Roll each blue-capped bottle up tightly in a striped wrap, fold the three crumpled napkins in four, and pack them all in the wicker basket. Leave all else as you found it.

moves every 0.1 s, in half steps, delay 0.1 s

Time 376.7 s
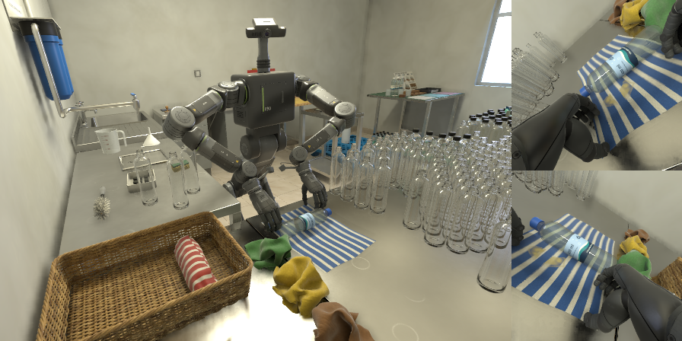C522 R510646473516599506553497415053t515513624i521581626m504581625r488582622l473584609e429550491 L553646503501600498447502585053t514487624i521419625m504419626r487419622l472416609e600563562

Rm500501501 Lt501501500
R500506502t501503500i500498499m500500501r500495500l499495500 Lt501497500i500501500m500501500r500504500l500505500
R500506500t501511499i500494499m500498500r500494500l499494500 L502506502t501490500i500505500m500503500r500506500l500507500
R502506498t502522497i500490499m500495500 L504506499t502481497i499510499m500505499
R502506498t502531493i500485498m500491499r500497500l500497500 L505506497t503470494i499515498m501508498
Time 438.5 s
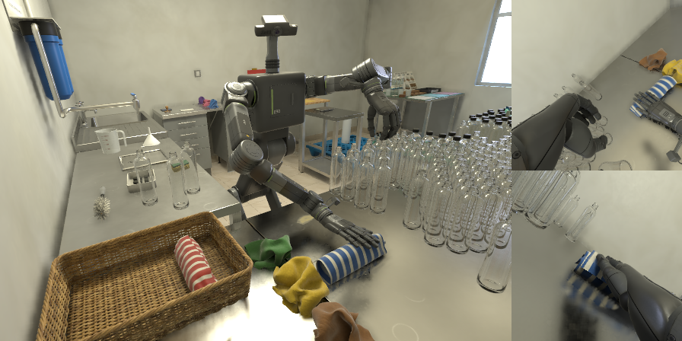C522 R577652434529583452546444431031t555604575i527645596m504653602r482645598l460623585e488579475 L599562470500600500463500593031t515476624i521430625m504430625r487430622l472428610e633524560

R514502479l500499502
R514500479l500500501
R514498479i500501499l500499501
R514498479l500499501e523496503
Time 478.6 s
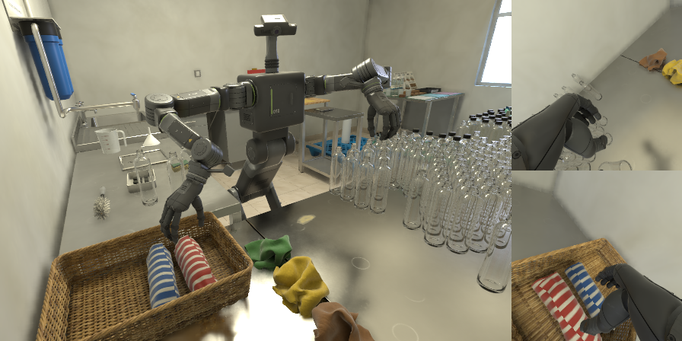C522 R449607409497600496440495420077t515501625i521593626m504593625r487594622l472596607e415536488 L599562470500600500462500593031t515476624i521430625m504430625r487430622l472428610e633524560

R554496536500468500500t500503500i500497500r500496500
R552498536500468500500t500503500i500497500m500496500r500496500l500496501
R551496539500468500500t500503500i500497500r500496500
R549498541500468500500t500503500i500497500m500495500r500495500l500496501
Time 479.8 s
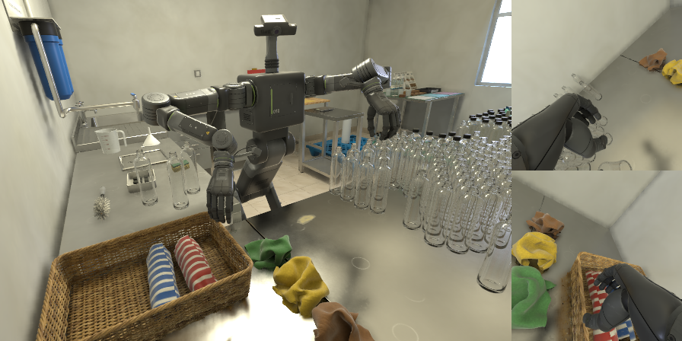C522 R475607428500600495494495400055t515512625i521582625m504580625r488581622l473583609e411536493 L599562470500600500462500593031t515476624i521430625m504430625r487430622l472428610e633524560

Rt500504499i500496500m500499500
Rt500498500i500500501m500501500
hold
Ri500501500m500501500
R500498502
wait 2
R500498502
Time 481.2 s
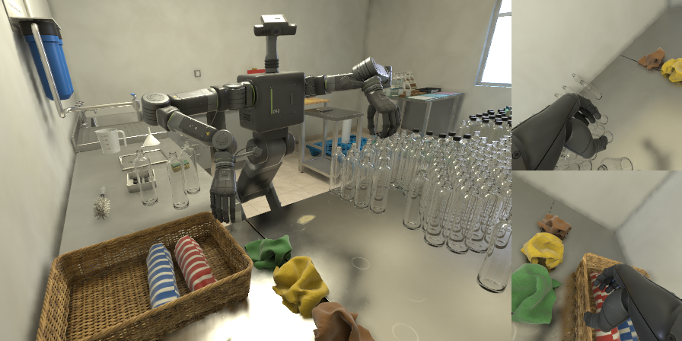C522 R478608429500600495503495400051t515514624i521580625m504580626r488580622l473582609e411536493 L601561474500600500464500593034t515478624i521428625m504428625r487428622l472426610e635524562

R530516518500466500500t500504500i500498500 L522482567500508500500
R530520516502466500500t500499500l500499500 L521484565500508500500t500503500i500497500m500497500r500497500l500497500
R527524513502468500500t500499500 L521484563500508500500
R527526511500468500500 L521486563500508500500t500503500i500497500m500497500r500497500l500497500
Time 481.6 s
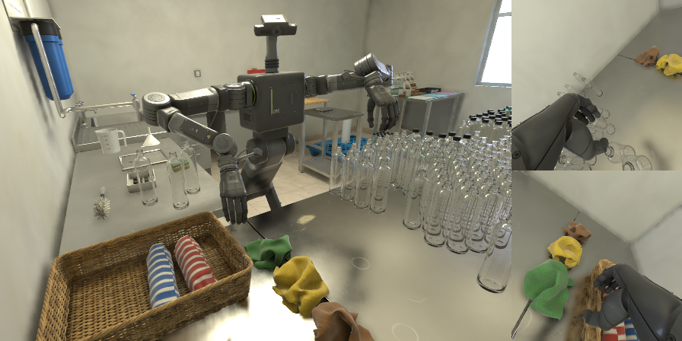C522 R484611432501600496526496403046t515517624i521578625m504578625r488579622l473581609e411536492 L605558486500600500469500595041t515481624i521425625m504425625r487425622l472423610e641524574

R525532511500466500500 L521488563500508500500e521494563
R522538510500466500500 L521490563502508500500t500503500i500498500m500497500r500497500l500497500
R520544508500466500500 L521490563502508500500t500503500i500498500
R518548507500468500500 L521492561500508502500i500498500m500497500r500497500l501497500
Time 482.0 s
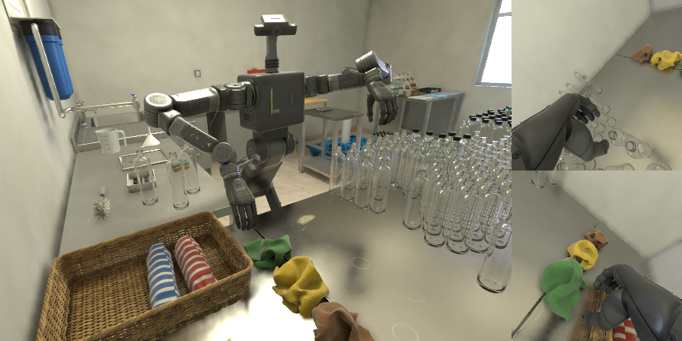C522 R489619434502600497548497412047t515516624i521578625m504578625r488579622l473580609e413537490 L609555499501600500475500597047t515484624i521422625m504422625r487421622l472419610e645523586

R515544503500470500500 L517492552500508502500t500502500i500498500
R515536501500476500500 L515494542
R509522502500486500500 L508496527
L504498511500502500500
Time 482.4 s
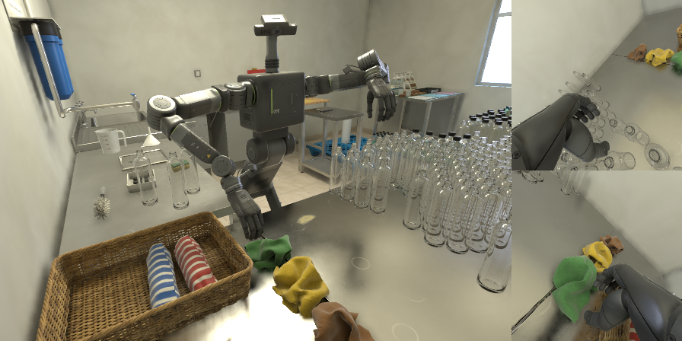C522 R491628434502600498564497423047t515516624i521578625m504578625r488579622l473580609e416539487 L612554508500600500479500598051t515486624i521420625m504420625r487419622l473417610e648525597

hold
R500496500500500500500
hold
R500498500
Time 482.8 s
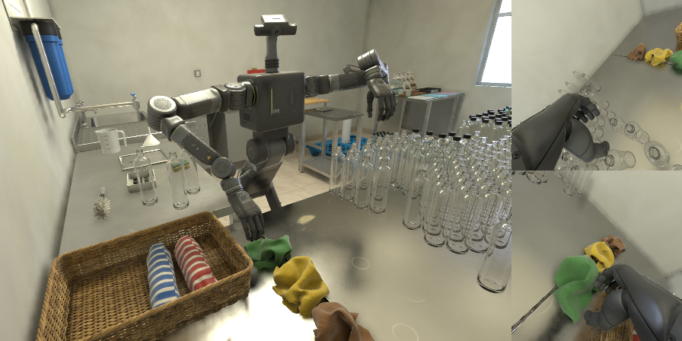C522 R491628434502600498564497424047t515516624i521578625m504578625r488579622l473580609e416539486 L612554509500600500480500598051t515486624i521420625m504420625r487419622l473417610e648525599

hold
hold
R502508500
R502520500500502500500
R502534500
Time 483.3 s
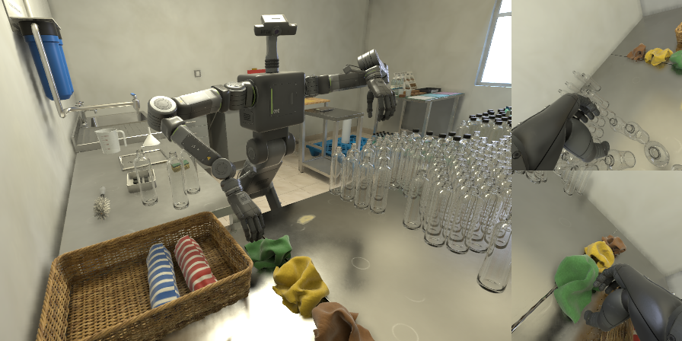C522 R491629434502600498564497423047t515516624i521578625m504578625r488579622l473580609e417539486 L612554509500600500480500598051t515486624i521420625m504420625r487419622l473417610e648525599

R500538498500502500500
R499540496
R502540498498502500500
R500542498498502500500
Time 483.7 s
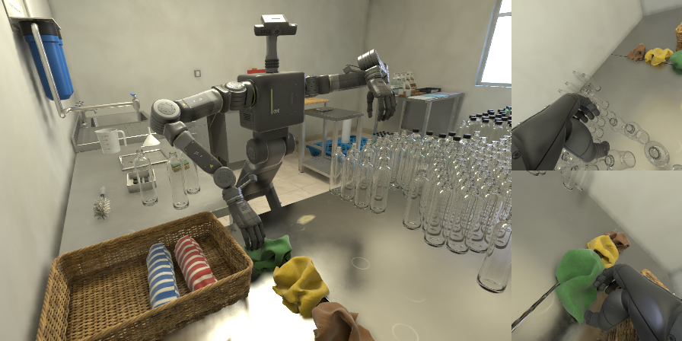C522 R491637433502600498563497423047t515516624i521578625m504578625r488579622l473580609e420542483 L612554509500600500480500598051t515486624i521420625m504420625r487419622l473417610e648525599

R500540498498504498500
R499534496
R502528498
R502516498
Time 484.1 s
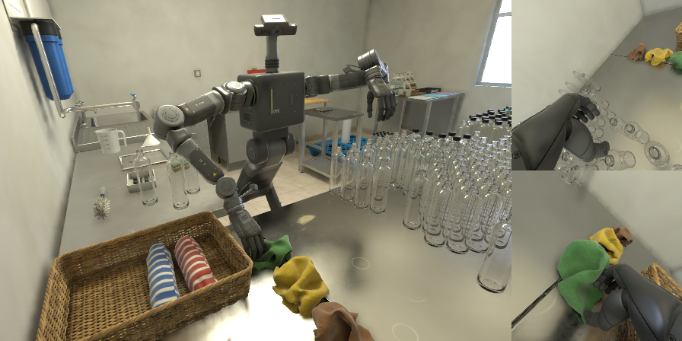C522 R491645432503600497562496421047t515516624i521578625m504578625r488579622l473580609e423547482 L612554509500600500480500598051t515486624i521420625m504420625r487419622l473417610e648525599

hold
hold
Rt501501500
hold
Rt501501501
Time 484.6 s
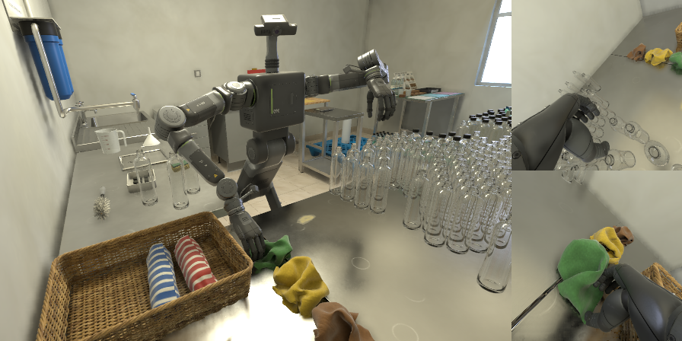C522 R492646432502600497562496421048t514515624i521578625m504578625r488579622l473580609e424548481 L612554509500600500480500598051t515486624i521420625m504420625r487419622l473417610e648525599

Rt501502501i500498500m500498500r500498500
Rt501504500m500499500r500494500l500494500
Rt502514498i500493499m500497499r500494500
Rt502523495i500489498m500494499r500495500l500495500
Rt502524495i500488498m500493499r500497500l500497500
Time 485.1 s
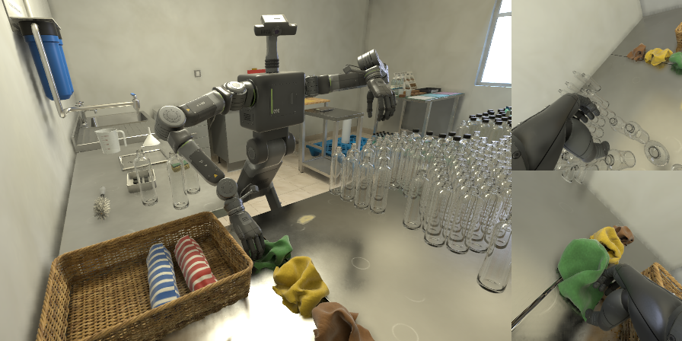C522 R492646432502600497562496421036t515523623i521573625m504576625r488573622l473575609e424547481 L612554509500600500480500598051t515486624i521420625m504420625r487419622l473417610e648525599

Rt502517496i500490498m500493499r500496500l500495500
Rt501505500m500494500r500494500l500494500
Rt500496502i500499500r500493500l500494500
Rt499492503i500501502r500494500l500494500
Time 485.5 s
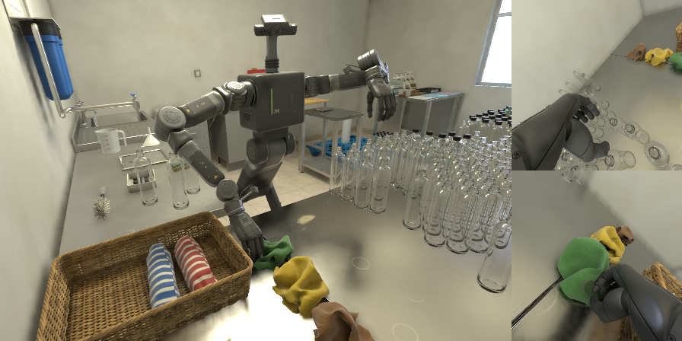C522 R492647432503600497562496421007t517542620i521561623m504567624r488567622l473569609e424548481 L612554509500600500480500598051t515486624i521420625m504420625r487419622l473417610e648525599

Rt499492503i500502502m500499501r500496500
R498500502t499493502
Rt499493502i500503501m500501501r500500499l499500500
Rt499491502i500505500m500503500r500504500l499504500
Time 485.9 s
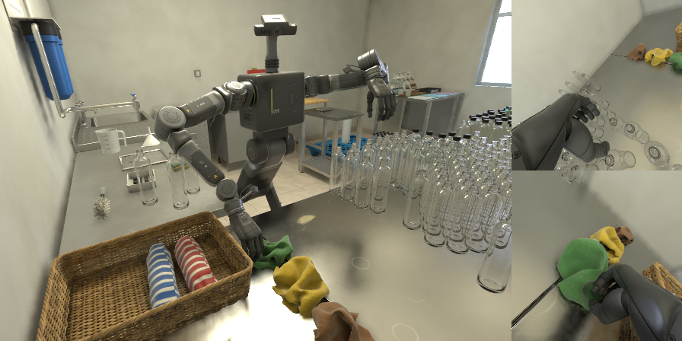C522 R492647432503600497562496421013t516536622i521563625m504566625r488562622l473564609e423548481 L612554509500600500480500598051t515486624i521420625m504420625r487419622l473417610e648525599

Rt499489503i500506501m500504501r500508500l500508500
Rt499489502i500505500
Rt499488502m500502500
R498504502t500488502i500501500
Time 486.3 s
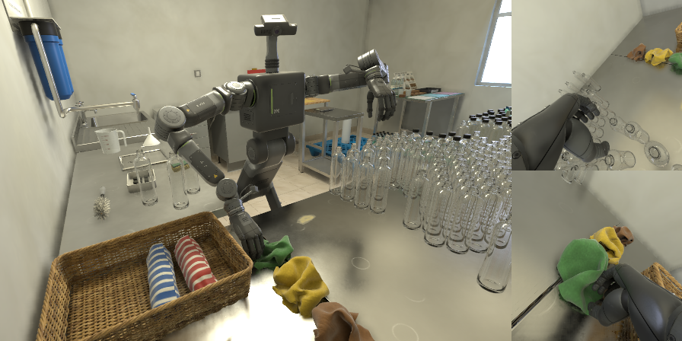C522 R492646432503600497562496421024t515530623i521569625m504569626r488570622l473572609e423548481 L612554509500600500480500598051t515486624i521420625m504420625r487419622l473417610e648525599

Rt500489502
Rt500495501m500499500r500498500l500499500
Rt501500500i500499500r500495500l500495500
Rt501509498i500495499m500498499
Rt502517496i500491498m500496499
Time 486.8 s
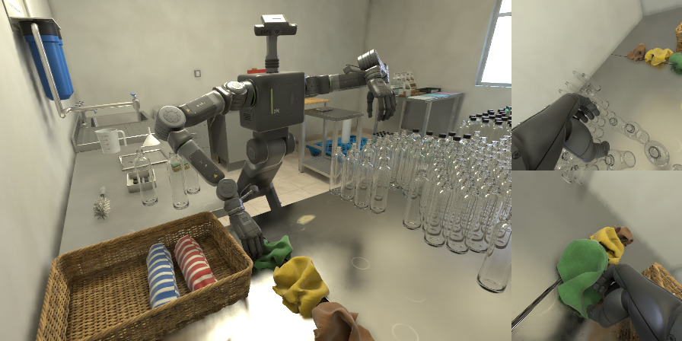C522 R492646432503600497562496421028t515526624i521570625m504569625r488568622l473571609e423548481 L612554509500600500480500598051t515486624i521420625m504420625r487419622l473417610e648525599

Rt502521494i500490497m500495498
Rt502521492i500489496m500493498r500498500l500498500
Rt501512495i500492498r500497500l500497500
Rt501505498i500495499m500497500r500497500l500496500
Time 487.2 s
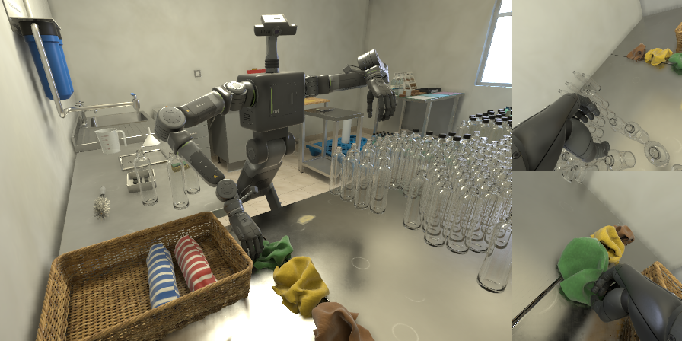C522 R491647432503600497562496421000t516546618i521559622m504563623r488565622l473567609e424548481 L612554509500600500480500598051t515486624i521420625m504420625r487419622l473417610e648525599

Rt500501501i499496500m500499501r500497500
Rt500502500i499495499m500499501r500497500l500497500
Rr500497500
Rt501508497i500491498m500496500r500497500l499497500
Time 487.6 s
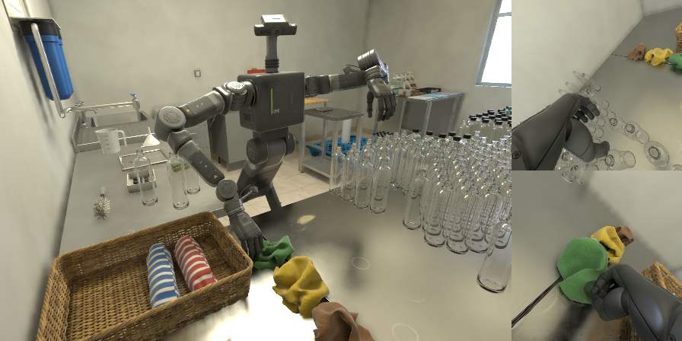C522 R491647432503600497562496421000t516547619i521559624m504560623r488561622l473563609e423548481 L612554509500600500480500598051t515486624i521420625m504420625r487419622l473417610e648525599

hold
Rt502513494i500489496m500495498r500498500l500498500
Rt502515493i499487495m500496498r500498500l500498500
Rt502515493r500498500l500498500
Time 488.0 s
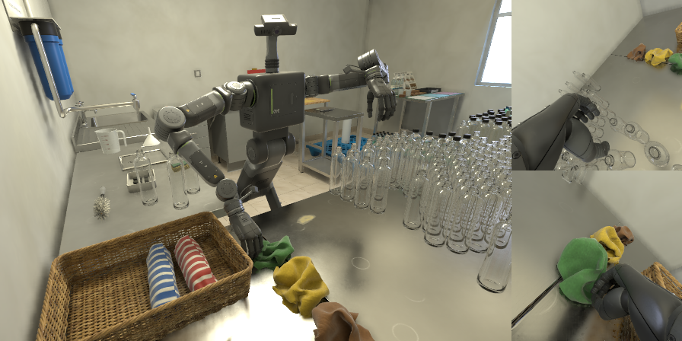C522 R491647432503600497562496421000t516548619i521558624m504556623r488558622l472560609e423548481 L612554509500600500480500598051t515486624i521420625m504420625r487419622l473417610e648525599

Rm500498500
Rt503515493i500486495m500498500r500499500l500499500
Rr500499500l500499500
Rt503515492i499485494m500497499r500498500l500498500
Rt502516492i498484494
hold
Rr500499500l500499500
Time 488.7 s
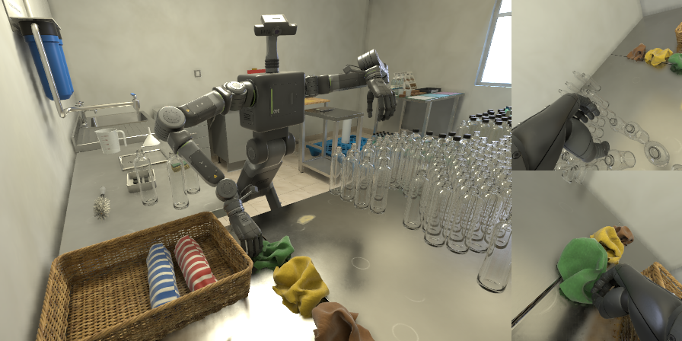C522 R491647432503600497562496421000t515549620i521559625m504553622r488554622l472556609e423548481 L612554509500600500480500598051t515486624i521420625m504420625r487419622l473417610e648525599

hold
Rm500497499
hold
Rt503517491i499483494
R500494502
R500482502r500499500l500499500e498484498
R504464501m501497499
R508448500t504514493i500483493r500499500l500499500
